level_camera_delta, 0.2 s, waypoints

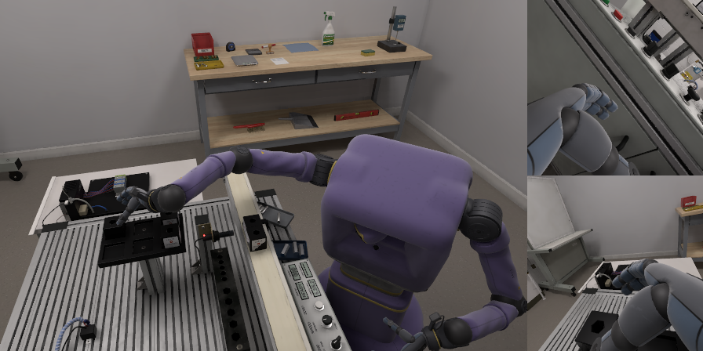R -407 666 750, -78 60 -19, -24 0 97, 83, tips 17 -11 104, 26 92 107, 7 92 107. L 345 967 535, -79 23 56, 47 -35 81, 83, tips 17 11 104, 26 -92 107, 7 -92 107. Camera 961, 0 59 81, 100 0 0

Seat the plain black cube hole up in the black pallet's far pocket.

R518468507500500500500t500500501i500500500m500500500 L500500500
